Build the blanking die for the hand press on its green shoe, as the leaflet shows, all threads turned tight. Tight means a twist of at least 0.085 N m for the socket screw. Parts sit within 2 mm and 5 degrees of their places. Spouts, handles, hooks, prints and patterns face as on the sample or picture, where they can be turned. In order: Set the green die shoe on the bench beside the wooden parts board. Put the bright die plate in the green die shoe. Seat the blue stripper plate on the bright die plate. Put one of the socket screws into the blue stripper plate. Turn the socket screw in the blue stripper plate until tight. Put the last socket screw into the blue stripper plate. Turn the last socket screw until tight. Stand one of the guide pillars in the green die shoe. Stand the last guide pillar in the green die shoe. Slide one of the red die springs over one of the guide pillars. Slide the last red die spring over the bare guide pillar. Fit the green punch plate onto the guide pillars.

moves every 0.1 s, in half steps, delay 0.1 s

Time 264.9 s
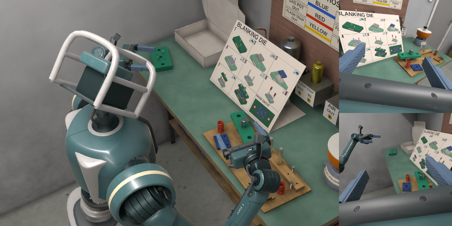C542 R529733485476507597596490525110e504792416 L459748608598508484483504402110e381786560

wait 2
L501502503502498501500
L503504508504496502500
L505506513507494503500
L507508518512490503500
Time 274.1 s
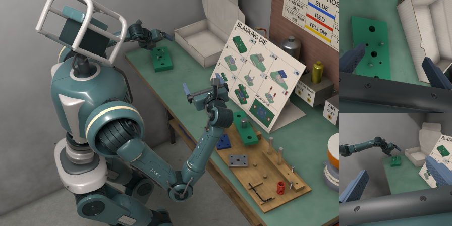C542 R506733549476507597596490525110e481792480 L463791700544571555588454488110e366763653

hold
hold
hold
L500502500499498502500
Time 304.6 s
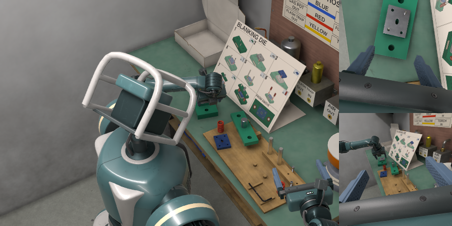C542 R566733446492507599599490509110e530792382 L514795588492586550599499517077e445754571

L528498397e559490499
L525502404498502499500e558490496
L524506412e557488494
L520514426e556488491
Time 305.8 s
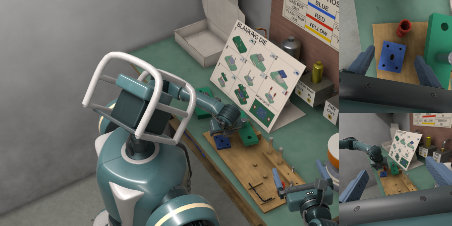C542 R566733446492507599599490509110e530792382 L524800550492587549599500516077e469749568

L499536497e504494502
L500542500
L500542500
L498536499
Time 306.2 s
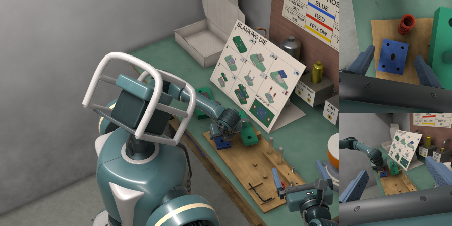C542 R566733446492507599599490509110e530792382 L524806550492587549599500516077e469749568

L501526498
L500514500
hold
L500500500
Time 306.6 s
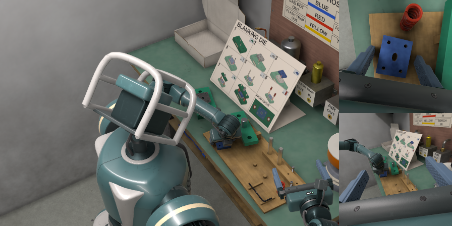C542 R566733446492507599599490509110e530792382 L524812550492587549599500516077e469751567

hold
L500500500500500500460
L500500500500500500460
L500500500500500500460
L500500500500500500460
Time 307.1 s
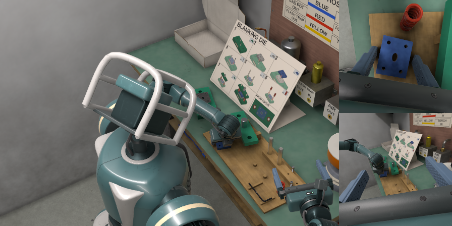C542 R566733446492507599599490509110e530792382 L524812550492587549599500516063e469751567

L500500500500500500460
L500500500500500500490
L500500500500500500490
L500500500500500500490
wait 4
L500476500
L496450500
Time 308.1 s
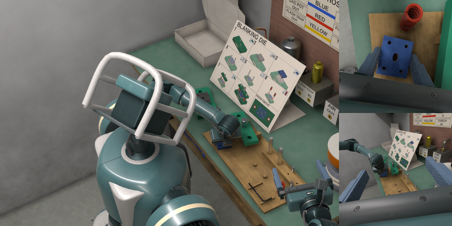C542 R566733446492507599599490509110e530792382 L524812550492587549599500516056e469751567

L480432500e485466515
L463428506e471450523
L447450534e443450526
L441480562
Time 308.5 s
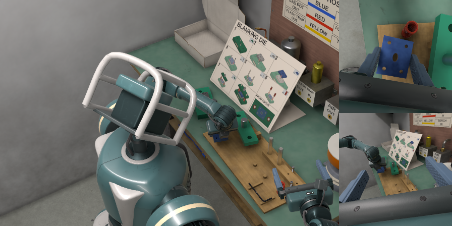C542 R566733446492507599599490509110e530792382 L519799550492587549599500515056e466744571

L449494585
L466494596
L476492603500498500500
L483492603
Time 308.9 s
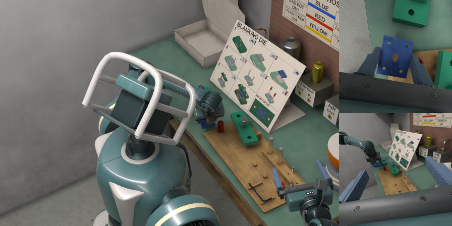C542 R566733446492507599599490509110e530792382 L509796568492587549599500516056e447738575

L488492606
L496494602
L503496597
L506500589
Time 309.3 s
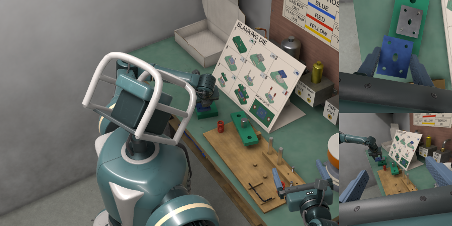C542 R566733446492507599599490509110e530792382 L506795591492587549599500517056e438735575

L507508577
L507518561
L506522542502498501500
L504522526
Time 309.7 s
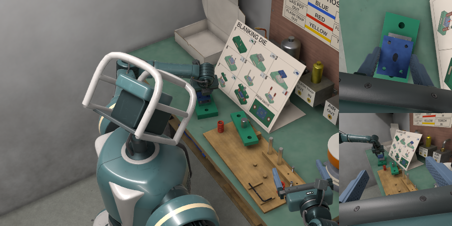C542 R566733446492507599599490509110e530792382 L507797609491587549599500517056e439735575

L502514512500500500500
hold
hold
hold
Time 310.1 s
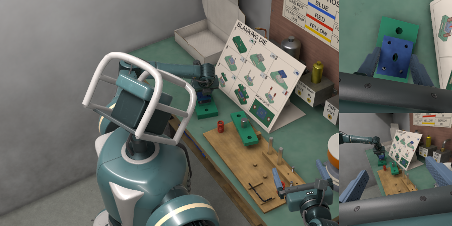C542 R566733446492507599599490509110e530792382 L508801613491587549599501517056e440736575

hold
L502500496
L503502497501502498500
L503506499
L500508500
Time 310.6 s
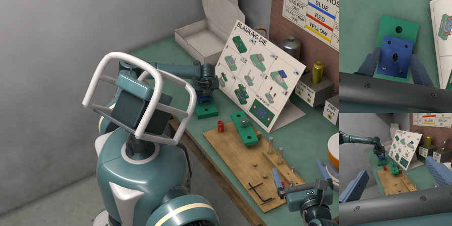C542 R566733446492507599599490509110e530792382 L508801612492587549599500517056e440736575

L501508498
L501510498
L500510500
L500514500
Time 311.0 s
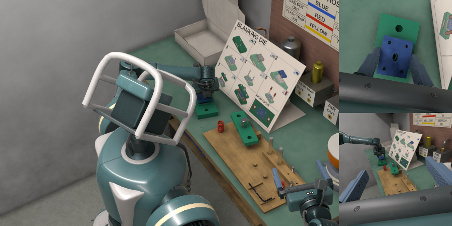C542 R566733446492507599599490509110e530792382 L508803612492587549599500516056e440737575

L498524499499500502500
L496536498497500503500
L494546498
L492554499494500504500
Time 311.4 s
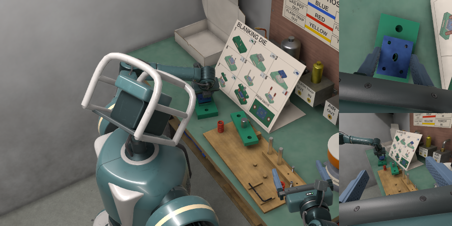C542 R565733445492507599599490509110e530792382 L508803612491586550599500517056e441737575

L493558497490502504500
L491558496
hold
hold
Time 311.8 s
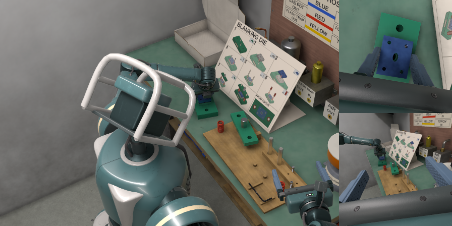C542 R565733445492507599599490509110e530792382 L508804612491586550599501517056e442738575

L496530498495502502500
L501506498500500500512
L501500498
hold
L500494500
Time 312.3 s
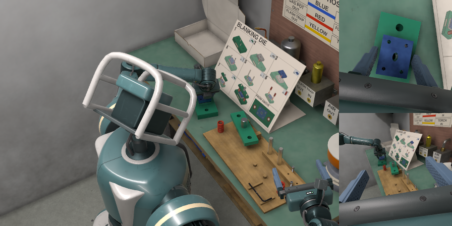C542 R566733446492507599599490509110e530792382 L508805612490586550599501517068e441738575

L500496500
L500486500
L500474500
L500478500
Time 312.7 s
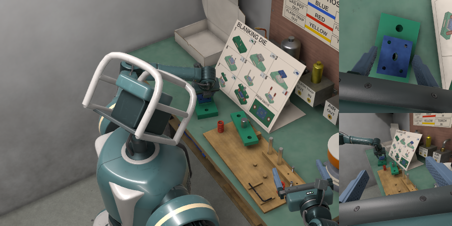C542 R566733446492507599599490509110e530792382 L508803612491586550599501517068e441737575

L500488500498500499500
L500496500
hold
hold
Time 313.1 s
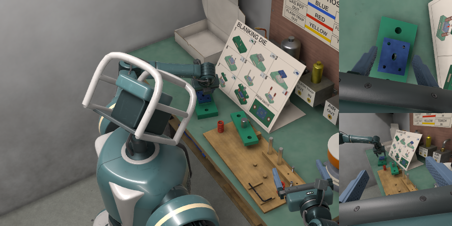C542 R566733446492507599599490509110e530792382 L508799612491587549599500517068e440736575

L500500500500500500460
L500500500500500500460
L500500500500500500460
L500502500500500500460
L500502500500500500464
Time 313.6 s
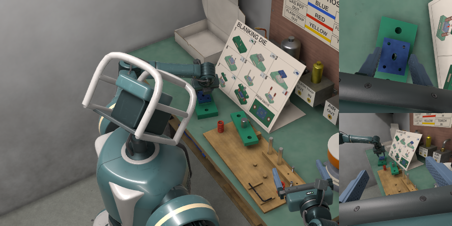C542 R566733446492507599599490509110e530792382 L508799612491587549599500517049e440736575

hold
L500500500
hold
hold
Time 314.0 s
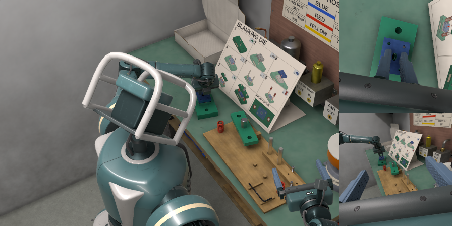C542 R566733446492507599599490509110e530792382 L508799612491587549599500517013e440736575

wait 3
L500506500
L500516500
L500524500
L500524500
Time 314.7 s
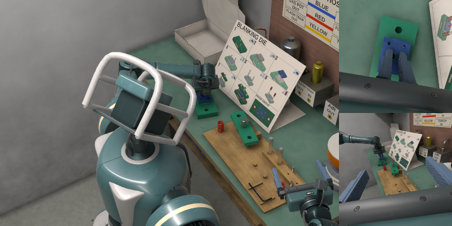C542 R566733446492507599599490509110e530792382 L508801612491587549599500517013e440737575

L500530500
L500538500
L500544500
L498546499
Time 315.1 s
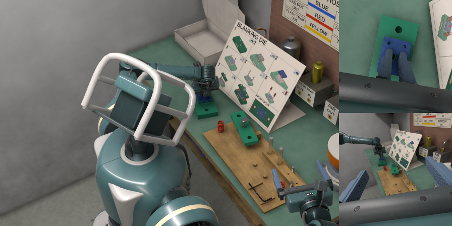C542 R565733445492507599599490509110e530792382 L508801612491586550598500518014e441737575

L496548498
L496550498495502502500
hold
hold
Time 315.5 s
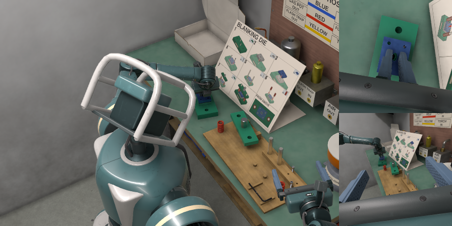C542 R565733445492507599599490509110e530792382 L508801612491585551598500517013e441738575

L496550500
L491552501495500502500
L490552502
L490552502494502504500
hold
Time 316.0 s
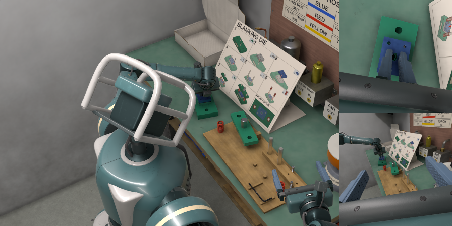C542 R565733445492507599599490509110e530792382 L508801612490585552598501517013e441738575

L488552502494500504500
L488552502496500505500
hold
hold
L487558501
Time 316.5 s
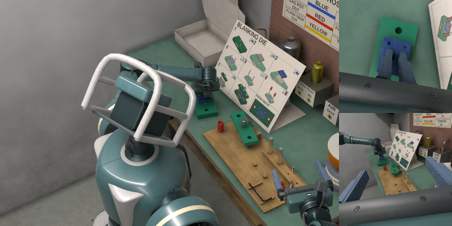C542 R565733445492507599599490509110e530792382 L508801612490584553598501518013e442738575

L486562503
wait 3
L484560502
L483558504
L483556504
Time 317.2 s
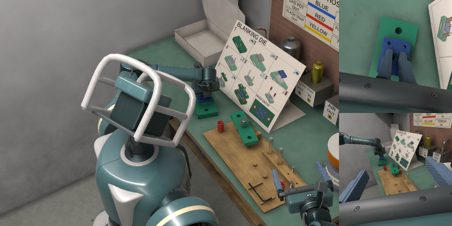C542 R565733445492507599599490509110e530792382 L508801612490584553598501518013e441738575

L484556502493500506500
L485556500
hold
L485554500492500508500
hold
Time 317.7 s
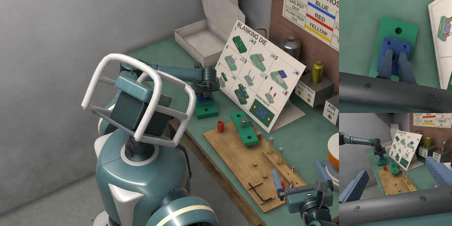C542 R565733445492507599599490509110e530792382 L508801612490584554598501518013e441738575

hold
L482558501
L482562501
hold
hold
